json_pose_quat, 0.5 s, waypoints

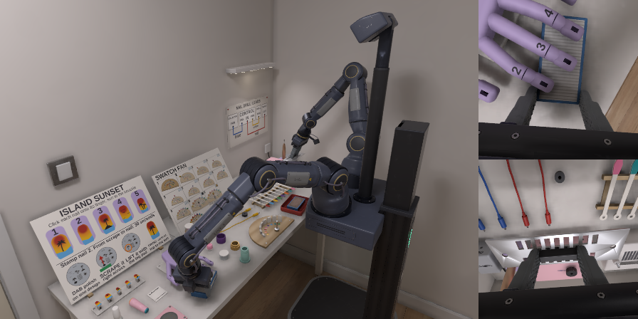R 427 -249 966, 36 -1 -93, 2 100 0, 49. L 288 692 826, 12 -29 -95, -92 -38 0, 55. Base. Camera -295 1213 1595, 56 -74 -37, -80 -59 -3
{"right": {"position": [0.427, -0.249, 0.966], "rotation": [0.183, 0.008, 0.983, -0.003], "gripper": 0.049}, "left": {"position": [0.288, 0.692, 0.826], "rotation": [0.089, 0.821, -0.549, 0.131], "gripper": 0.055}, "base": [0.000, 0.000, 0.000]}

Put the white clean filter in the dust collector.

{"right": {"rotation": [0.184, 0.008, 0.983, -0.002], "gripper": 0.039}, "left": {"position": [0.241, 0.706, 0.831], "rotation": [0.111, 0.718, -0.678, 0.114], "gripper": 0.047}}
